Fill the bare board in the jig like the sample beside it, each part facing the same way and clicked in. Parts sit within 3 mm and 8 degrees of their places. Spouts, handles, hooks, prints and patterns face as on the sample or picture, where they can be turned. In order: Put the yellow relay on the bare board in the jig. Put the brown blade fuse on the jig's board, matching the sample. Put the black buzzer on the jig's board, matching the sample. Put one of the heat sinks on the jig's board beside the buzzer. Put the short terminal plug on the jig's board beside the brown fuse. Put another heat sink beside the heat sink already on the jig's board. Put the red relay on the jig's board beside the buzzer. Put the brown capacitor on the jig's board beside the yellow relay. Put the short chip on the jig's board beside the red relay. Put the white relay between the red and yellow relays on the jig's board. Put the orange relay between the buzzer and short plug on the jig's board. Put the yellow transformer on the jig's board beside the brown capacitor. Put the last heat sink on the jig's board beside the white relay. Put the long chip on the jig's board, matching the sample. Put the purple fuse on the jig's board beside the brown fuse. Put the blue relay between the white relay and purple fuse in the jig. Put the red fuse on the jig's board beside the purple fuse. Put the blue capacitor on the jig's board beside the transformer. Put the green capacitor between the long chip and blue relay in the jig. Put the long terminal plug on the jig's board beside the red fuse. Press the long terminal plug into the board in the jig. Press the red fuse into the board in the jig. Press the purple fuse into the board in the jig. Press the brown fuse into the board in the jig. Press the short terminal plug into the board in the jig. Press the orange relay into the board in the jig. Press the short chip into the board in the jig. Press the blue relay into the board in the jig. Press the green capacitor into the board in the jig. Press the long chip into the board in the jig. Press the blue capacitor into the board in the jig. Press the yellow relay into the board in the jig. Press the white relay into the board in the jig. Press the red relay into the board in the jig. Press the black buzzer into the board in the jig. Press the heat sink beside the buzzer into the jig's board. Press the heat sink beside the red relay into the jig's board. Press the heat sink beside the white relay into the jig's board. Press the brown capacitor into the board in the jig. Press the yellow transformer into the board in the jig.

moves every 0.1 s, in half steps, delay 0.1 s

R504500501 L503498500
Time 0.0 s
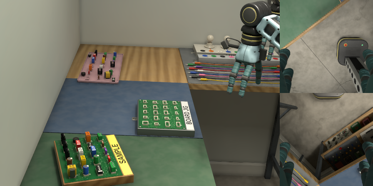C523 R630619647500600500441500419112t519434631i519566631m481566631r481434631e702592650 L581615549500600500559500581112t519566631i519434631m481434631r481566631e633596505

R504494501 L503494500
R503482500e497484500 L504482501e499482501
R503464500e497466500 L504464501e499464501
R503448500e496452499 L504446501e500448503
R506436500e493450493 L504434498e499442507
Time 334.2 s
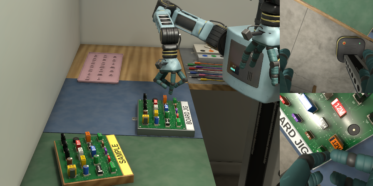C523 R533662640507597475425521562000t501500632i519513606m481513605r481487606e529602730 L585594522500600500456500590112t519566631i519434631m481434631r481566631e648574548

R480500501500540500500
R485498502500534500500
R489500500500526500500
R492502500500516500500
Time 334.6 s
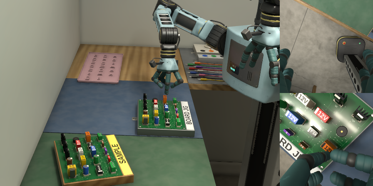C523 R530662640502597474440522577000t501500632i519513606m481513605r481487606e530601730 L585594522500600500456500590112t519566631i519434631m481434631r481566631e648574548

R497504500
R501504501
R501506501
R500514503
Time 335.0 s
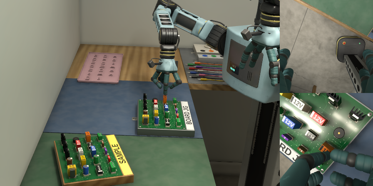C523 R530662640501597474442522579000t501500632i519513606m481513605r481487606e530601730 L585594522500600500456500590112t519566631i519434631m481434631r481566631e648574548

R499520504
R499524504
R497530503
R496530504
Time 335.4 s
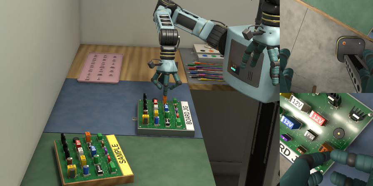C523 R530664640500596473442522579000t501501632i519513606m481513605r481487606e530602730 L586593522500600500456500590112t519566631i519434631m481434631r481566631e648574547

R496528504503500500500t500500501
hold
Rt500499501
hold
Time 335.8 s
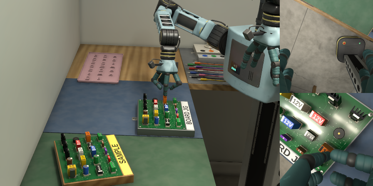C523 R530664640499596473442522578000t501501632i519513606m481513605r481487606e530602731 L586594522500600500456500590112t519566631i519434631m481434631r481566631e647574547

hold
R497510503
R496494499
R499488475
R501488449
R507490439
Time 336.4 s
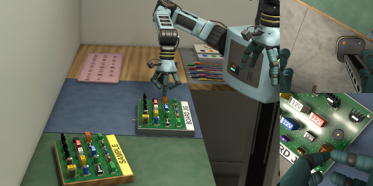C523 R529663638500597474442521579000t501500633i519513606m481513605r481487606e528600726 L584594522500600500456500590112t519566631i519434631m481434631r481566631e647575548

R509496443e486480438
R507516463
R502534483
R500540497
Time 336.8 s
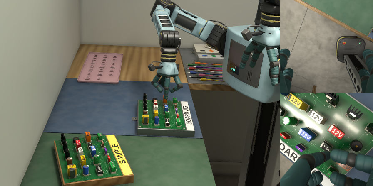C523 R530664628500597475442521579000t501500633i519513606m481513605r481487606e526599718 L585594522500600500456500590112t519566631i519434631m481434631r481566631e648574547

R497534503
R499528504
R497530506
R497530506
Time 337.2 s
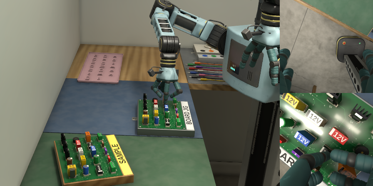C523 R530667628500596473442522579000t501501632i519513606m481513605r481487606e526600718 L585593523500600500456500590112t519566631i519434631m481434631r481566631e648574547

hold
R496530504
hold
hold
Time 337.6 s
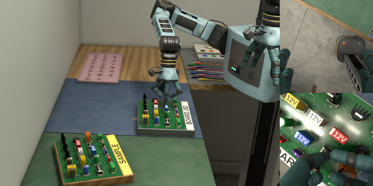C523 R530667628499596472442522578000t501500632i519513606m481513605r481487606e526600718 L586594522500600500456500590112t519566631i519434631m481434631r481566631e648574547

hold
R496494504
R497464500
R498458476
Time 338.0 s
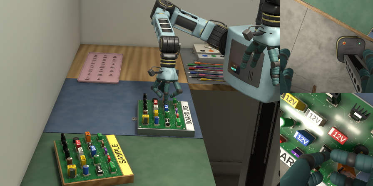C523 R529667628500596474442522579000t501500633i519513606m481513605r481487606e526600718 L585594522500600500456500590112t519566631i519434631m481434631r481566631e648574547

R505466450e498476449
R510484442
R509496443
R501512463
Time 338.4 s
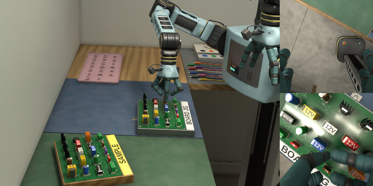C523 R530662619500597475442521579000t501500633i519513606m481513605r481487606e525597709 L585593522500600500456500590112t519566631i519434631m481434631r481566631e648574548

R498526485
R496530499
R496530504
R496532504
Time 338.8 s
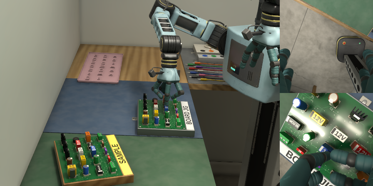C523 R529663617500596474442521579000t501501632i519513606m481513605r481487606e525597706 L585593523500600500456500590112t519566631i519434631m481434631r481566631e648574548

hold
Rt500499500
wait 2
R496510504
R496494499
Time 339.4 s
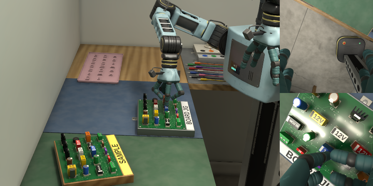C523 R530664617500596473442522578000t501501632i519513606m481513605r481487606e525598707 L586593523500600500456500590112t519566631i519434631m481434631r481566631e647574547

R498488476
R499486450
R508490442
R509496446
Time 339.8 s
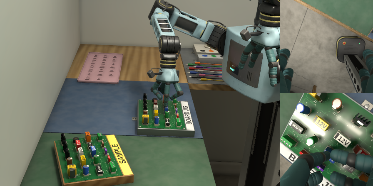C523 R529662611500597475442521579000t501500632i519513606m481513605r481487606e525597700 L584594522500600500456500590112t519566631i519434631m481434631r481566631e648574548

R506510464e503500462
R498524485
R496530499
R496530504
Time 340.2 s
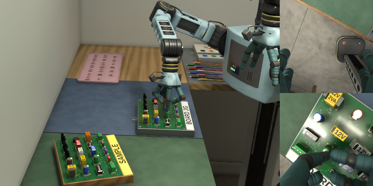C523 R529663605500597474442521579000t501500632i519513606m481513605r481487606e525597695 L585594522500600500456500590112t519566631i519434631m481434631r481566631e648574548

R496530504
Rt500501500
hold
hold
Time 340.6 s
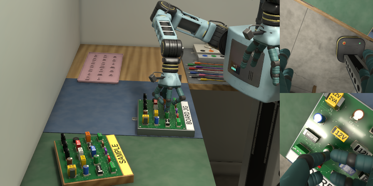C523 R530664605500596473442522578000t501501632i519513606m481513605r481487606e525598695 L586593523500600500456500590112t519566631i519434631m481434631r481566631e647574547

hold
R493510505t500500501
R494494500
R495488476
R499488450t500501500
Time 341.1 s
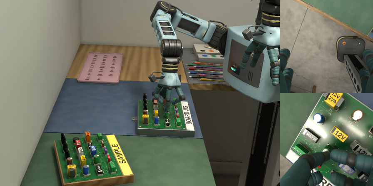C523 R529663605500597474442521579000t501500633i519513606m481513605r481487606e525598694 L585594522500600500456500590112t519566631i519434631m481434631r481566631e647575548

R508488442
R509496446
R506514467
R501534484
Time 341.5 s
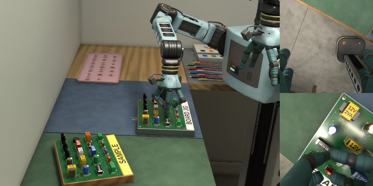C523 R530662595500597475442521579000t501501633i519513606m481513605r481487606e527599684 L585594522500600500456500590112t519566631i519434631m481434631r481566631e648574548

R499540499
R497536503t500499500
R499528504
R499530504t501500500
